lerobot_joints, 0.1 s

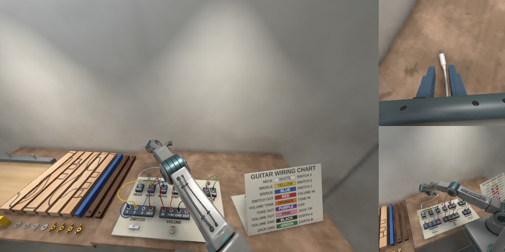R joints -40 74 -6 43 -36 78 -64, 680 290 63, 26 -62 -74, -92 -40 1, 21. Torso joints 585. Base. Camera 13 156 769, 85 5 -53, 6 -100 0
{"j1.pos": -39.6, "j2.pos": 74.4, "j3.pos": -6.4, "j4.pos": 42.5, "j5.pos": -35.5, "j6.pos": 77.9, "j7.pos": -64.1, "grip.pos": 19, "t1.pos": 585.5, "forward.pos": 0.0, "left.pos": 0.0, "turn_left.pos": 0.0}

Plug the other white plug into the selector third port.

{"j1.pos": -39.9, "j2.pos": 74.7, "j3.pos": -6.8, "j4.pos": 42.7, "j5.pos": -35.9, "j6.pos": 77.4, "j7.pos": -63.4, "grip.pos": 19, "t1.pos": 585.5, "forward.pos": 0.0, "left.pos": 0.0, "turn_left.pos": 0.0}
